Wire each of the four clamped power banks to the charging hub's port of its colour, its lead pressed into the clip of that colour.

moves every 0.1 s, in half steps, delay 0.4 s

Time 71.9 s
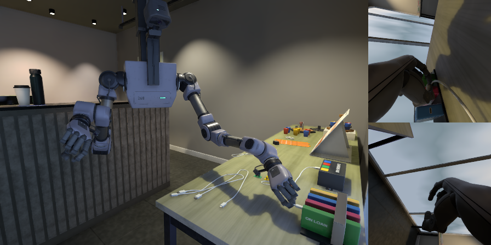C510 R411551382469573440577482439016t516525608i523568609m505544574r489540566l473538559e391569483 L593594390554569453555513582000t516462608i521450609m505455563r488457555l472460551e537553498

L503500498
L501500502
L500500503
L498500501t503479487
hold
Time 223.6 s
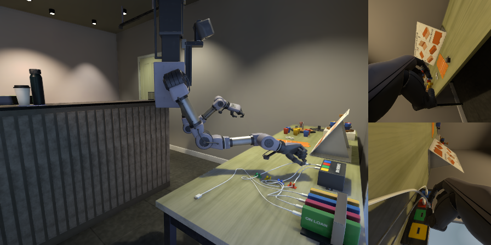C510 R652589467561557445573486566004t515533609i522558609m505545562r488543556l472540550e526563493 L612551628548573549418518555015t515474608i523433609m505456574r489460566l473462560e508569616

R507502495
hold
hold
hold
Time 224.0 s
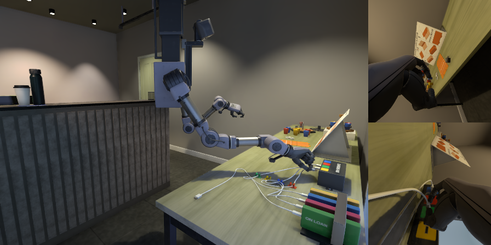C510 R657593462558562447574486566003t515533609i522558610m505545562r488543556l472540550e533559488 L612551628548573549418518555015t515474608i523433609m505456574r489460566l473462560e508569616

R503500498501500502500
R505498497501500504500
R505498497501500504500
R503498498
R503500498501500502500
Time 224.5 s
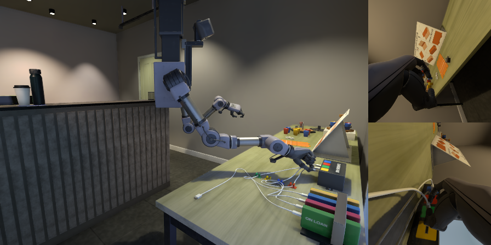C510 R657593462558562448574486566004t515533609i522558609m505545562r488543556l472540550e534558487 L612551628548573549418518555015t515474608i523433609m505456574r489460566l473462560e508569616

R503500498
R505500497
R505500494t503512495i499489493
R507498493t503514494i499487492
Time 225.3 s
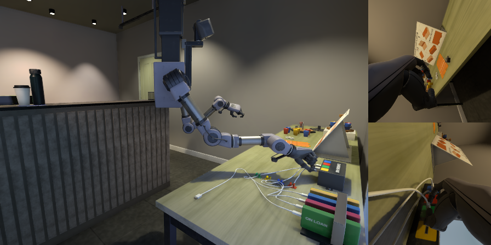C510 R659593461557564449574487566004t515533609i522558609m505545562r488543556l472540550e537557486 L612551628548573549418518555015t515474608i523433609m505456574r489460566l473462560e508569616

hold
hold
R504498495503500500500
R499496498508498501500
R499496498510498500500
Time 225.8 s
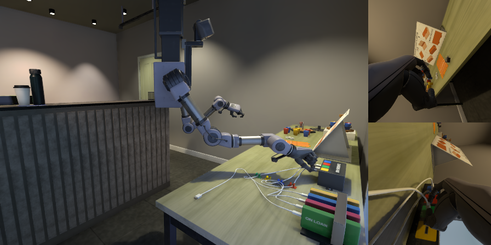C510 R659593461557564449574487566004t515533609i522558609m505545562r488543556l472540550e537556486 L612551629548573549418518555015t515474608i523433609m505456574r489460566l473462560e508569616

R499500498510496503500t504519490i499483488
R499500498507498503500t503514494i499487492r500501499
R505498497t502509496i499491495
R507500495
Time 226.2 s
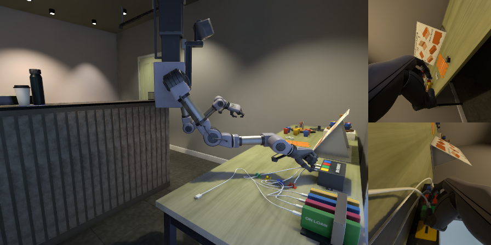C510 R659593461557566451573486567003t515533608i522558609m505545562r488543556l472540550e536557485 L612551628548573549418518555015t515474608i523433609m505456574r489460566l473462560e508569616

R507500495
Rt502511496i499490494r500499501
Rt503513495i499488493
Rt503515493i499486491
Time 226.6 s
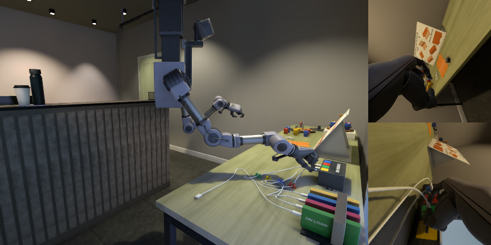C510 R659593461557569455572483567004t515533609i522558609m505545562r488544555l472540550e537556483 L612551628548573549418518555015t515474608i523433609m505456574r489460566l473462560e508569616

Rt503517492i499484490
Rt504519491i499483489
Rt504521489i499481487
hold
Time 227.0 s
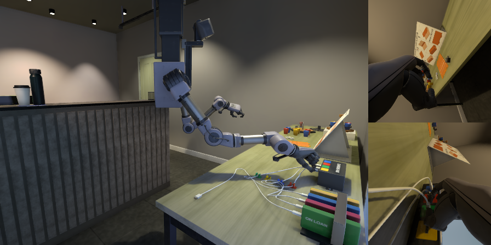C510 R659593461557569455572483567004t515533608i522558609m505545562r488543555l472540550e538556483 L612551628548573549418518555015t515474608i523433609m505456574r489460566l473462560e508569616

R503498498498500501500
R503498498497500502500
R505500497
R504500495
R505498494502500499500
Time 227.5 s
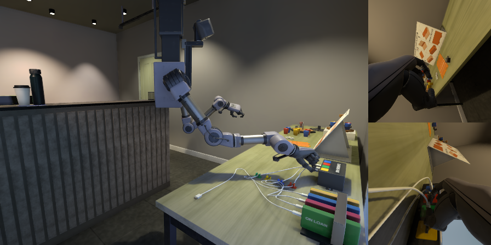C510 R659593461557569455572483567003t515533608i522558609m505545562r488543556l472540550e538556483 L612551628548573549418518555015t515474608i523433609m505456574r489460566l473462560e508569616

R509498491
R512496489500500497500
R514496488
hold
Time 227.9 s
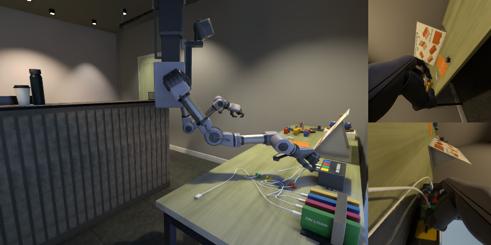C510 R659593460556569455573485567003t515533608i522558609m505545562r488543556l472540550e538555483 L612551628548573549418518555015t515474608i523433609m505456574r489460566l473462560e508569616

hold
hold
hold
hold
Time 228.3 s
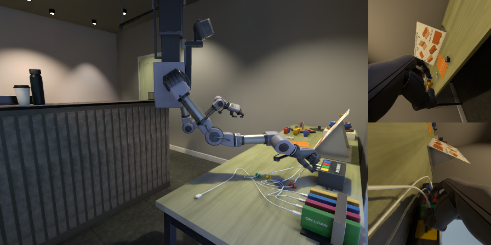C510 R660593460557569456572483567004t516533608i522558609m505545562r488543556l472540550e539555482 L611551629548573549418518555015t515474608i523433609m505456574r489460566l473462560e508569616

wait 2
R512498489
R515498487
R517498486
R520498483499502498500
R521496481499504498500
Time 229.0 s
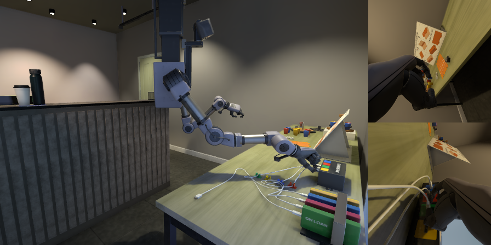C510 R660593460557569455572483567004t516533608i522559609m505545562r488543556l472540550e539554482 L612551629548573549418518555015t515474608i523433609m505456574r489460566l473462560e508569616

R521496481
Rt503521490i499482489
hold
hold
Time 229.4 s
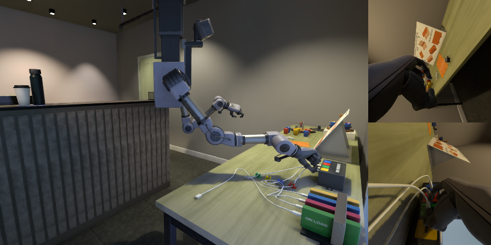C510 R661593459557569456573483567004t516533608i522558609m505545562r488543556l472540550e540554482 L611551629548573549418518555015t515474608i523433609m505456574r489460566l473462560e508569616

R515496487
R512496489t502516493i499486492
R507496493t501506498i500495498
R502498496t500499500i500500499
R500498497i500501500
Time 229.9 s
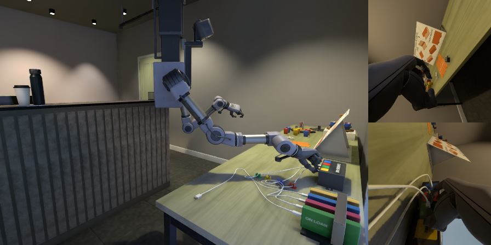C510 R661593459557569455573483566004t516532608i522558609m505545562r488543556l472540550e541553482 L611551629548573549418518555015t515474608i523433609m505456574r489460566l473462560e508569616

Rt500498500i500501500
R500498497t500498500i500501500
R500496497t500497500i500502500
R500494500i500502500
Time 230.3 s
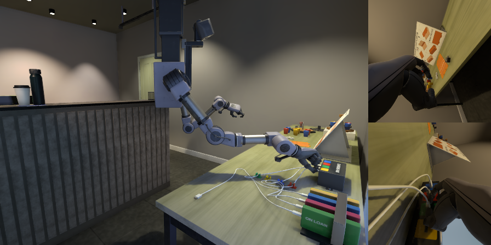C510 R661593459557569455573483566004t516533608i522559609m505545562r488543556l472540550e540554482 L612551628548573549418518555015t515474608i523433609m505456574r489460566l473462560e508569616

R498490501t500500501i500501500
R493486507t500498500i501504500m500499502r500499502l500499501
R486478515t500498500m500499506r500499505l500499504
R476470524i500504500r500497506l500499505
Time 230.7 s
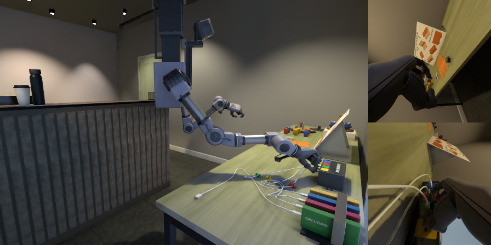C510 R661593459557569454573483566008t516530608i522561609m505545562r488543556l472540550e539554482 L612551628548573549418518555015t515474608i523433609m505456574r489460566l473462560e508569616

R467462530i500502501m500500506r500498506l500499505
R459458536t500499501m500500506r500499505l500499504
R459460539m500500505r500500504l500499504
R466468531m500500504l500499503
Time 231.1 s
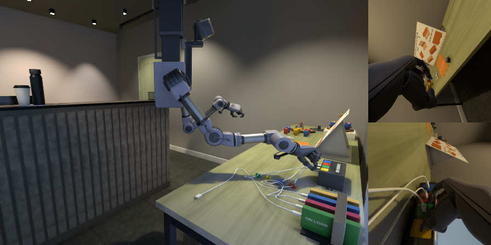C510 R659589460557569454573483566011t516528608i522564609m505544564r488542558l472539551e537556483 L612551628548573549418518555015t515474608i523433609m505456574r489460566l473462560e508569616

R476480522
hold
R497498502
hold
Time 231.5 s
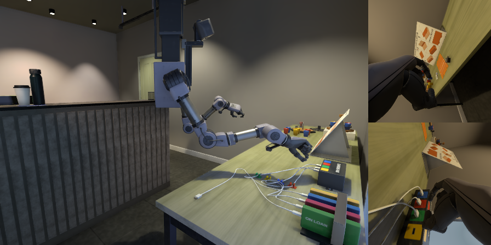C510 R651580468557568454573483566014t516527608i523566610m505544572r489540565l473538557e530561489 L612551628548573549418518555015t515474608i523433609m505456574r489460566l473462560e508569616

hold
R485500496500506500500t500499500i500501500
R468500489500512500500
R439504479500522500500
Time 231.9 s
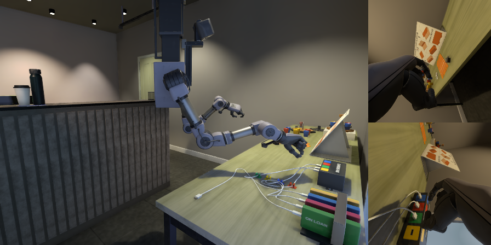C510 R648578470557568454573483566014t516526609i523566610m505544574r489540566l473538559e527562491 L612551628548573549418518555015t515474608i523433609m505456574r489460566l473462560e508569616

R418504470500530500500
R404504465498534501500
R403502463497536500500
R401502464497538500500
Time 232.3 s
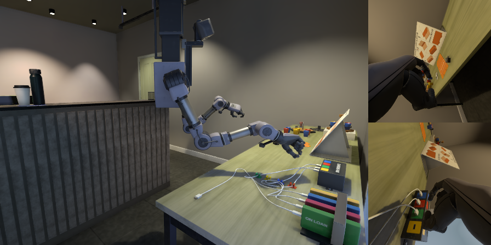C510 R643578469554569451577483561015t516526609i523567610m505544574r489540566l473538559e524564492 L612551628548573549418518555015t515474608i523433609m505456574r489460566l473462560e508569616

R400502463497538500500
R400502463498538501500
R402502461500538500500
R402502461499538498500
